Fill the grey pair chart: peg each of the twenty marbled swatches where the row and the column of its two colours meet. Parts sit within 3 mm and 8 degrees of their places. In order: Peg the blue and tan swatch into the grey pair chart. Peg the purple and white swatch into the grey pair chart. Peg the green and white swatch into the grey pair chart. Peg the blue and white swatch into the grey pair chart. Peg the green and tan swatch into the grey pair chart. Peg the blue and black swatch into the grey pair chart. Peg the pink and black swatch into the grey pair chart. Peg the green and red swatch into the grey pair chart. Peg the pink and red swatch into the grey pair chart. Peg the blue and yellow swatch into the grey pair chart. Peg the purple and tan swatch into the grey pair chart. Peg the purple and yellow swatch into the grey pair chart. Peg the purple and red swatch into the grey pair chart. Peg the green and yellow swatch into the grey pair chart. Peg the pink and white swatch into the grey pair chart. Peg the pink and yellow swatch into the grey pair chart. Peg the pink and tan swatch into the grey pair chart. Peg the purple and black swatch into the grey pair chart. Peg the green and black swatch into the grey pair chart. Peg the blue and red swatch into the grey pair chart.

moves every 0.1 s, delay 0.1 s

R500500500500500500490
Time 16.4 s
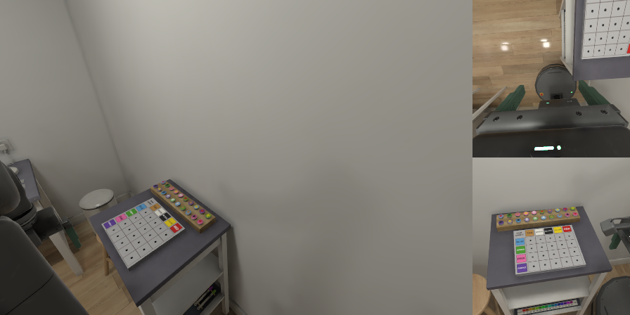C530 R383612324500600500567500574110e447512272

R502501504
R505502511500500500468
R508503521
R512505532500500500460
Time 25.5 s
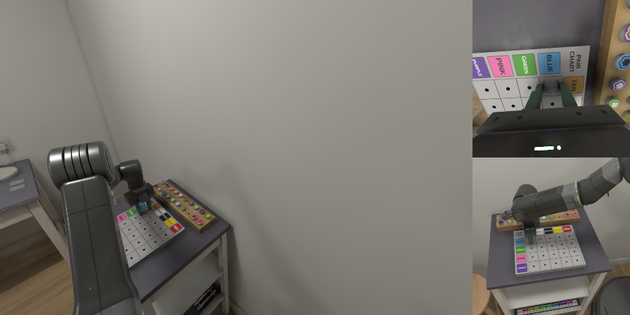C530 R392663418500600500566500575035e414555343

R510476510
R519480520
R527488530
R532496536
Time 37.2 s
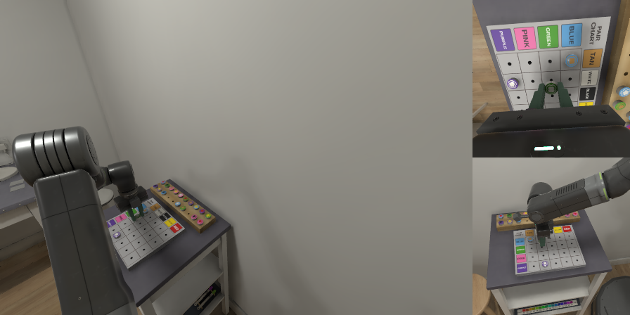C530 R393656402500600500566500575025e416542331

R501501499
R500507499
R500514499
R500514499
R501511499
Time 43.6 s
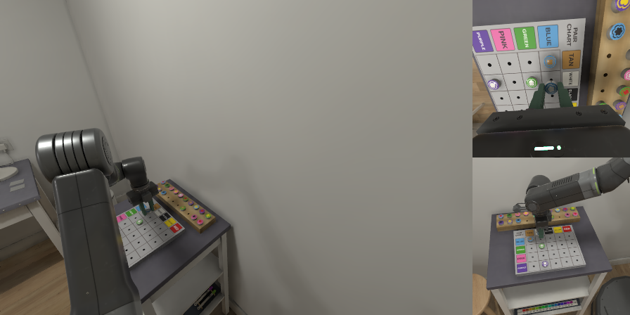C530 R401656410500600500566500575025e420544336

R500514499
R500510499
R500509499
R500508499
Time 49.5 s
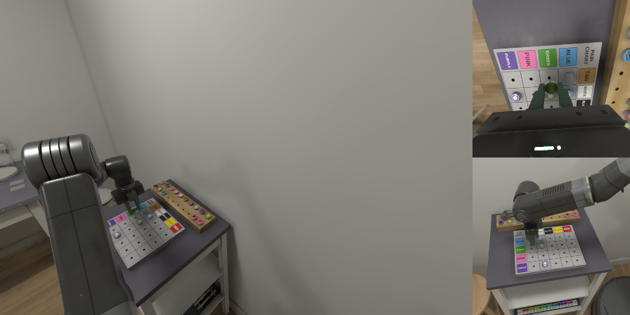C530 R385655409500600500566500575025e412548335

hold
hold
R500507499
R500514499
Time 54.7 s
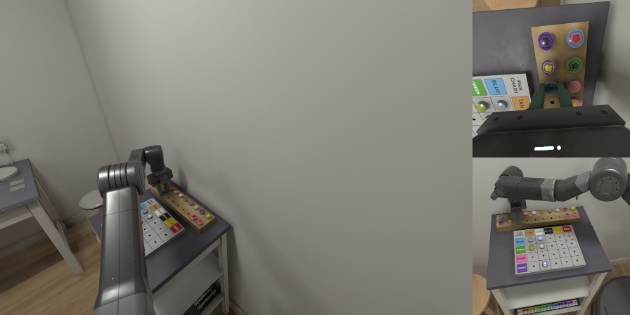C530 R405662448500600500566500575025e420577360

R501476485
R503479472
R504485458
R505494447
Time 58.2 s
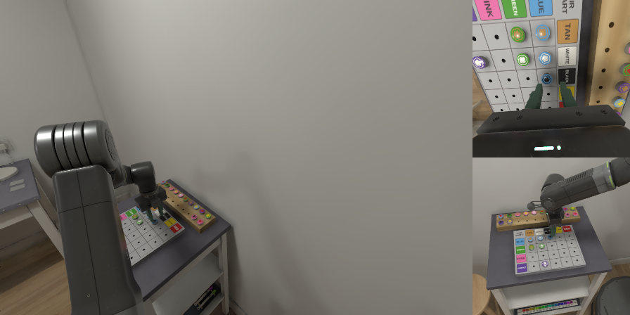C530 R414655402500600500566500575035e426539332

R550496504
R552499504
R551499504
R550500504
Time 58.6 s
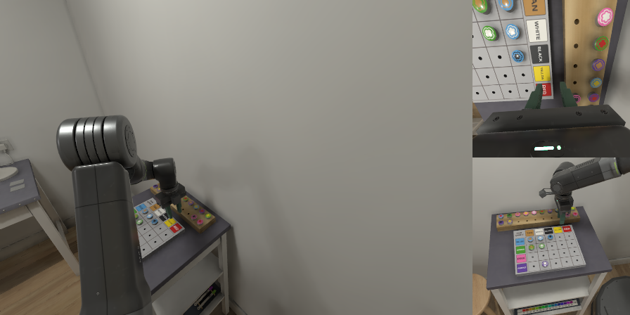C530 R435654404500600500566501575035e436536333

R542501503
R530503502
R517502501
R508501500
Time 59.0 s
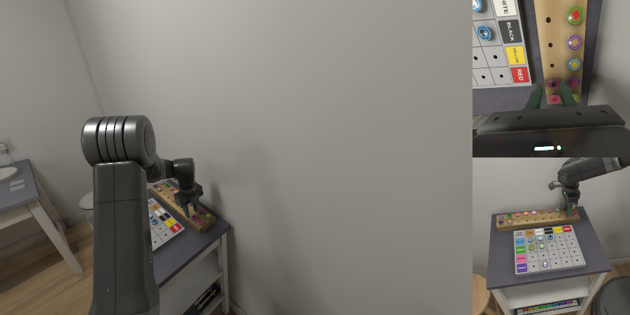C530 R451655406500600500566501575035e445537335

hold
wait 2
R499507498
R499514498
R499515499
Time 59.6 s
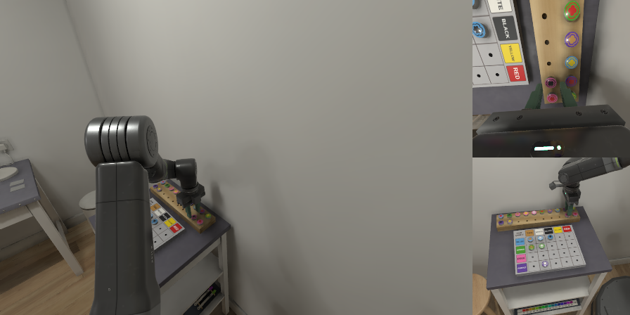C530 R452656406500600500566500575035e445537336

R500511499
R500506498
hold
hold
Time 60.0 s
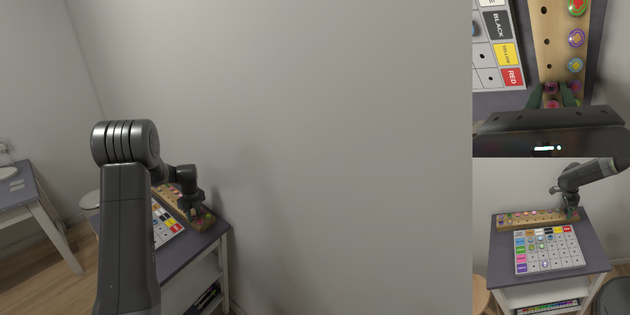C530 R452662406500600500566500575035e445540339

R500499499500500500465
hold
hold
hold
hold
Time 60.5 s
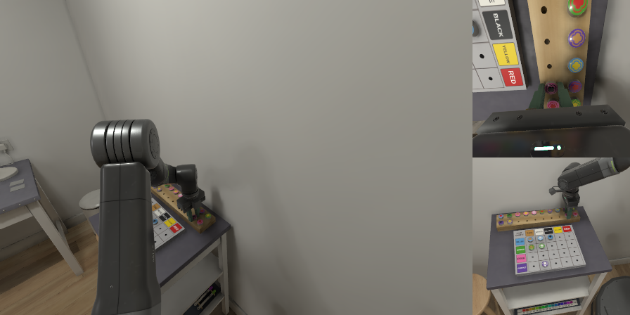C530 R451662406500600499566500575025e444540339

hold
R500489499
R499480498
R490477495
R478481491
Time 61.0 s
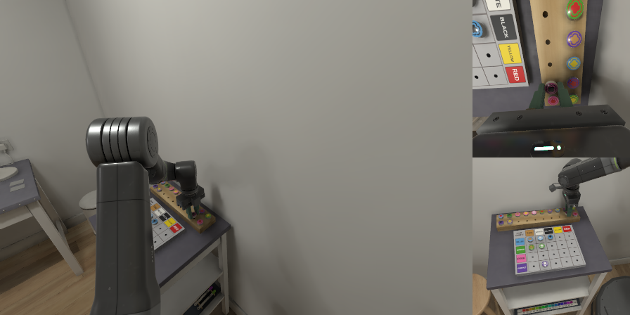C530 R451657406500600500566500575025e445538337

R465487487
R457494483
R454498482
R454500482
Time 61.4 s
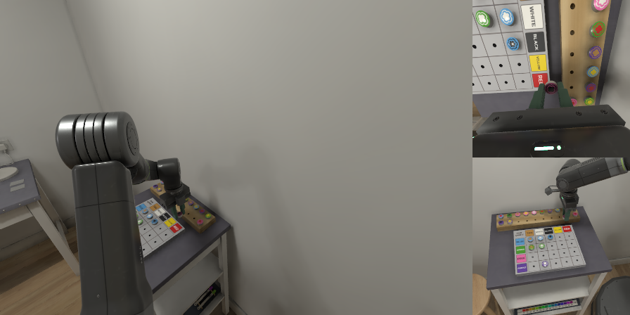C530 R435652400500600500566500575025e439534330

R454499482
R453499482
R453499482
R454499482
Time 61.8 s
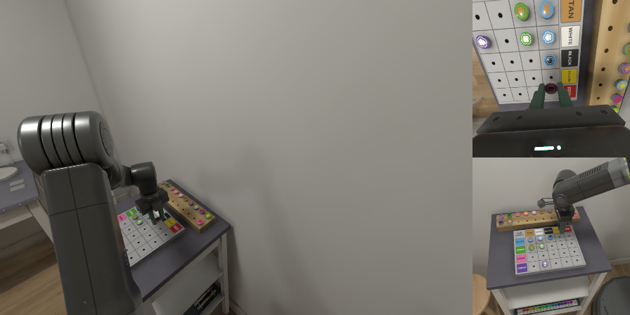C530 R415652393500600500566500575025e429533326

R455500482
R459503483
R470507488
R482509492
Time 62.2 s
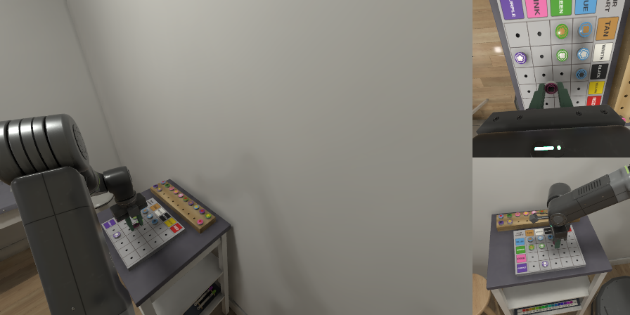C530 R397653386500600500566500575025e421533322

R492506496
hold
hold
hold
R500499499
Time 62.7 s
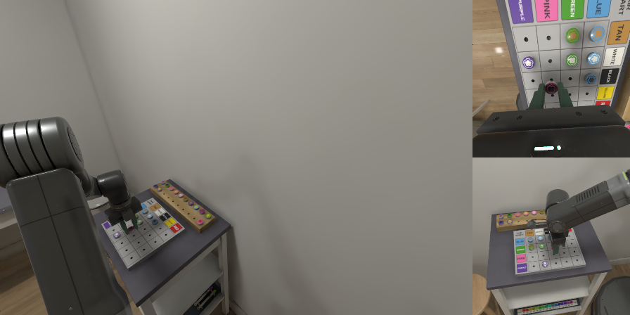C530 R394656385500600499566500575025e418534322

R500503499
R500511499
R500515500
R500513500
R501510499
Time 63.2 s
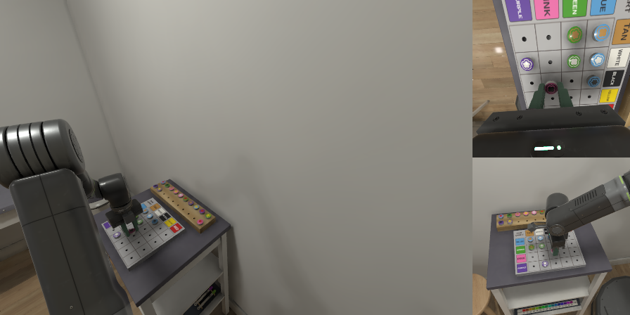C530 R393660385500600499566500575025e416537324

R501509499
R500507499
hold
hold
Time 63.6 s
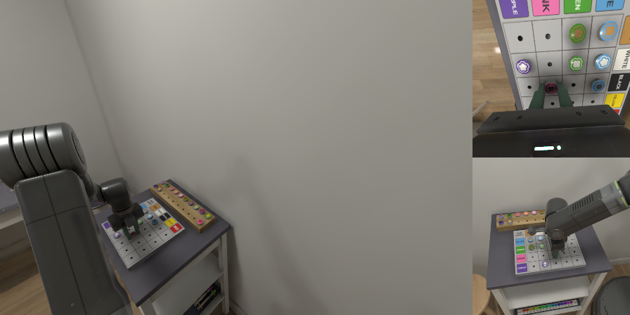C530 R394664385500600499566500575025e415538325

R500499499501500500510
hold
R500499499500500500500
hold
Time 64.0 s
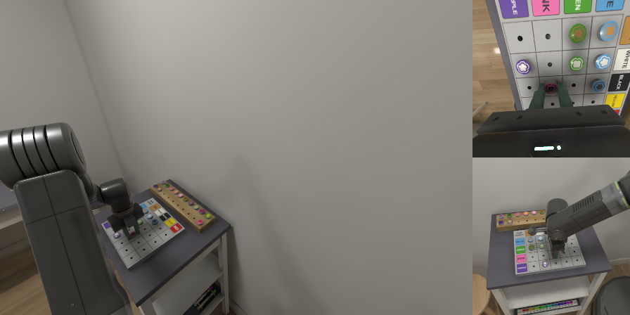C530 R393664385500600500566500575025e415538325

hold
hold
R501498499
R501491499
R502483501
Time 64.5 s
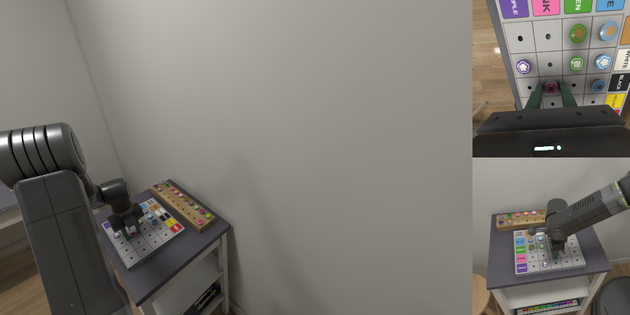C530 R394663385500600500566500575035e416537325

R507477507
R514477516
R523484527
R530493536
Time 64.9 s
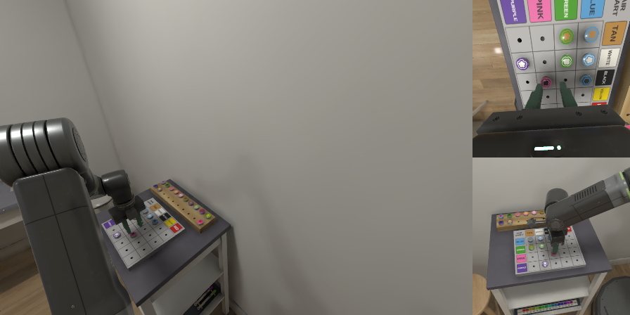C530 R397656389500600500566500575035e419535324

R534498539
R534499540
R534499539
R534500539
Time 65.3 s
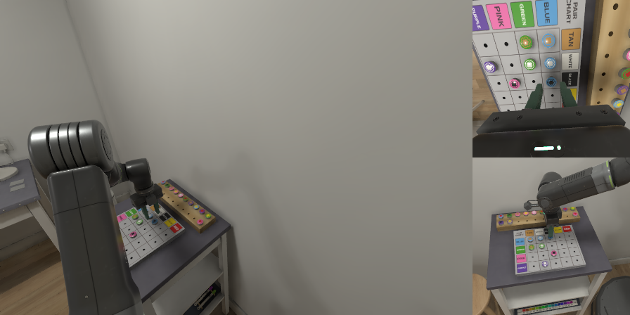C530 R410654405500600500566500575035e425539333

R534499539
R534499539
R533500538
R530501536
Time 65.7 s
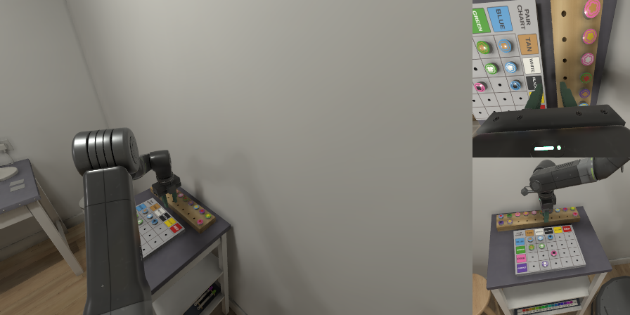C530 R425654422500600500566500575035e432547344

R523502527
R516502517
R508501508
hold
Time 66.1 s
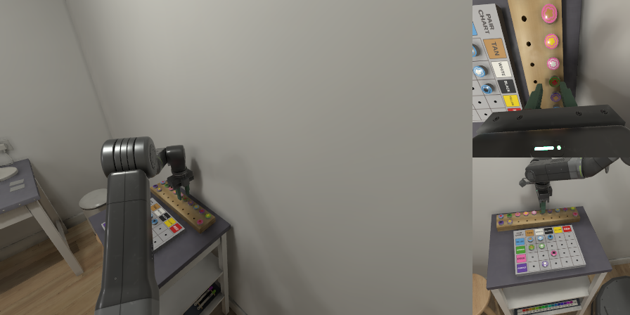C530 R436655435500600500566500575035e437556352

hold
hold
hold
R499507499
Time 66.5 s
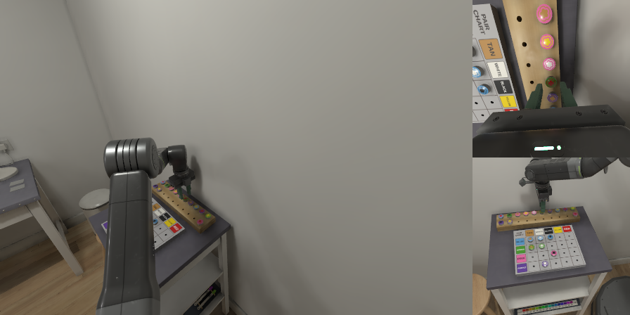C530 R436655435500600500566500575035e437556352

R499514499
R500516499
R500511499
R500505498
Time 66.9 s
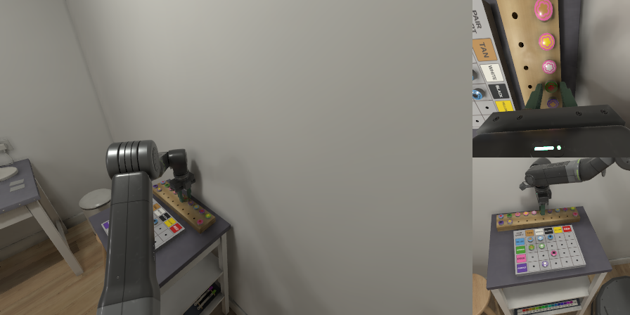C530 R436661435500600500566500575035e436558354

hold
hold
R500499499500500500465
hold
hold
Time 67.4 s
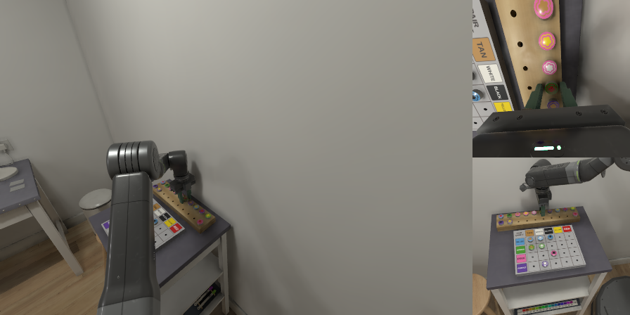C530 R436662435500600500566500575035e436558354

hold
hold
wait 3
R500489499
R500480498
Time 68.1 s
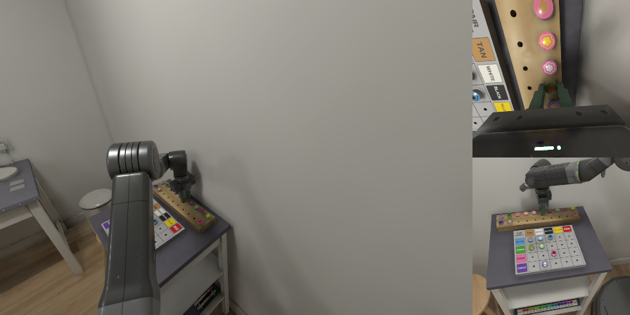C530 R436662435500600500566500575025e436558354

R497477488
R494480477
R490486465
R488494456
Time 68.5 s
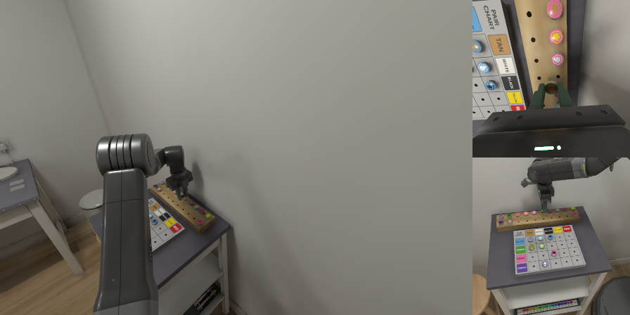C530 R434653429500600500566500575025e436552349

R486498453
R486499453
R486499452
R486499452
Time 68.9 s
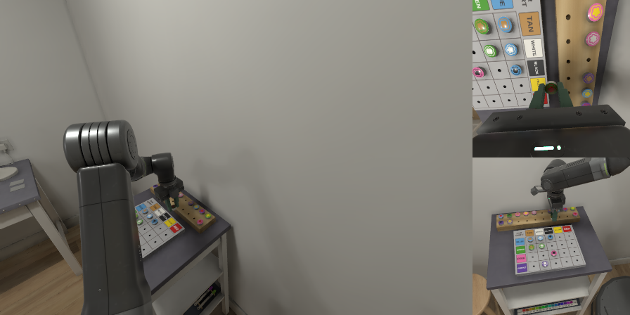C530 R428652410500600500566500575025e434540337

R486499452
R486499453
R487500454
R488503458
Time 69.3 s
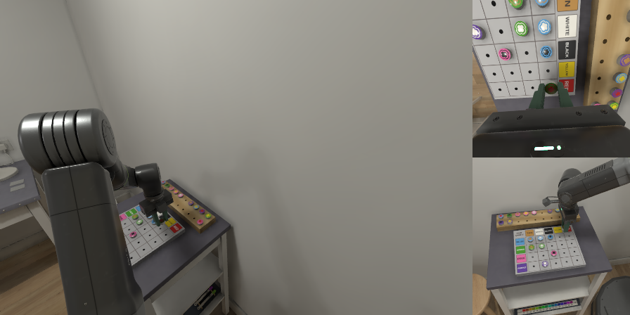C530 R422652390500600500566500575025e432531324

R491506468
R494508481
R498506491
hold
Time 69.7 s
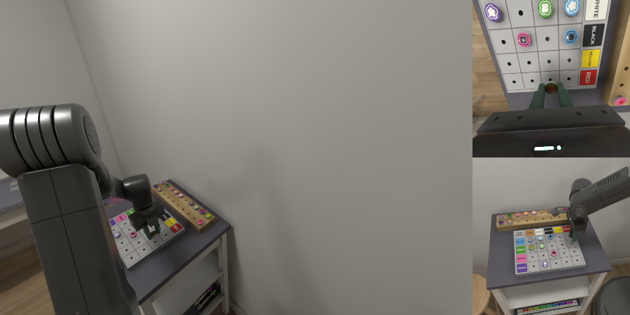C530 R418655378500600500566500575025e430528318

hold
hold
R500507499
R500515499
R500516499
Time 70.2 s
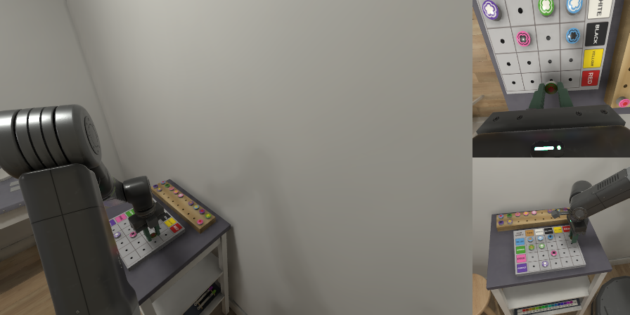C530 R418658378500600500566500575025e429528319

R500511499
R500509499
R500508499
R500505499
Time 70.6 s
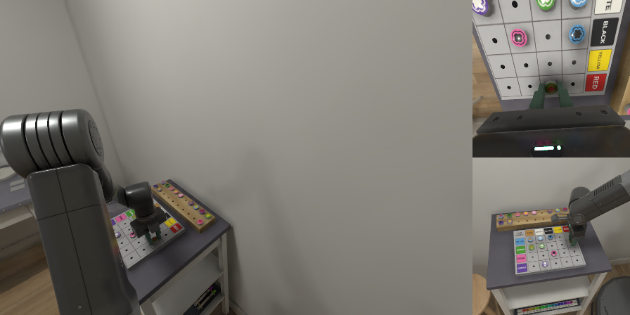C530 R418663378500600500566500575025e428531322

hold
hold
R500499499500500500510
hold
hold
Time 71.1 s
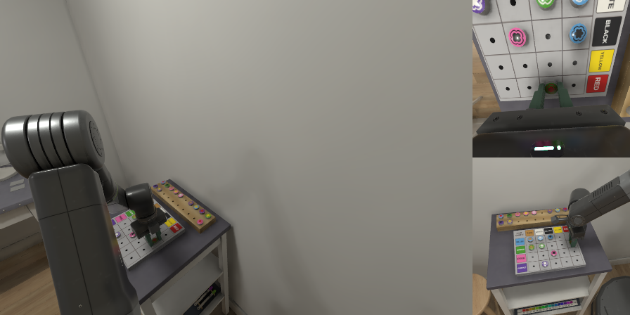C530 R418664378500600500566500575025e427532323

hold
R501498499
R501491499
R502483500
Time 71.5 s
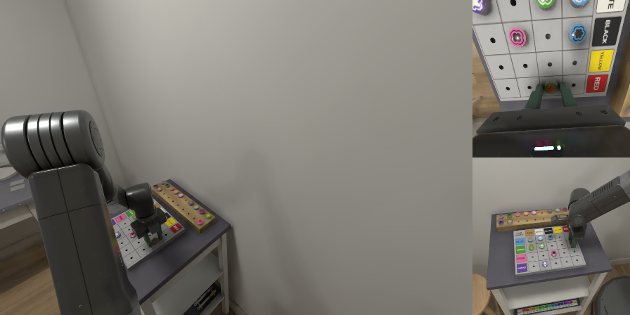C530 R418664378500600499566500575035e427532323

R510477504
R522476510
R536483517
R545493523
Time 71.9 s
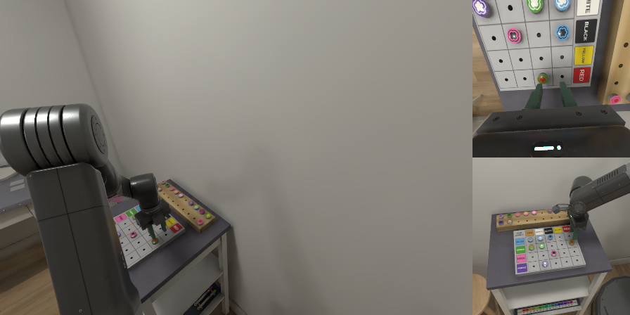C530 R425654381500600500566500575035e432528319

R550499525
R550500526
R549500524
R546500522501500500500
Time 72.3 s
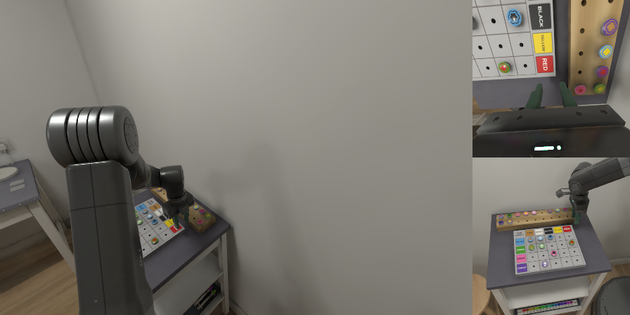C530 R446654392500600499566501575035e441530325

R536502517
R524503511
R511502505
hold
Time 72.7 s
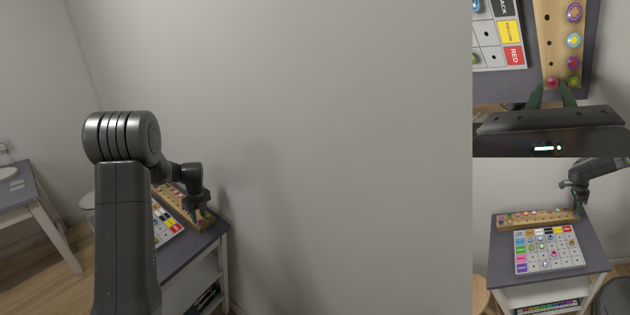C530 R459655399499600500566501575035e449533331

hold
hold
hold
R500507499
R500515498
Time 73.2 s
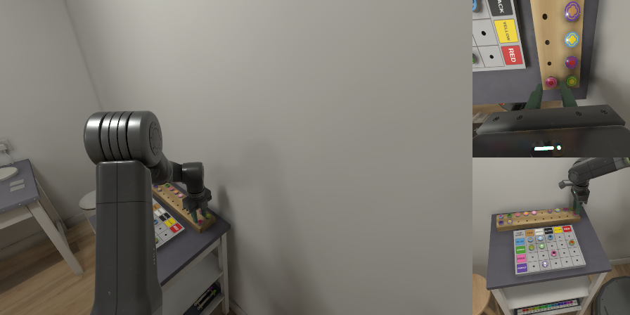C530 R459655399500600500566500575035e449534332

R500516498
R500511499
R500505499
hold
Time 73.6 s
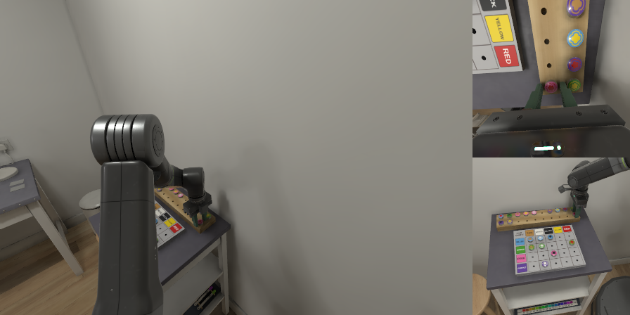C530 R459661399500600500566500575035e449536335

hold
R500499499500500500465
hold
hold
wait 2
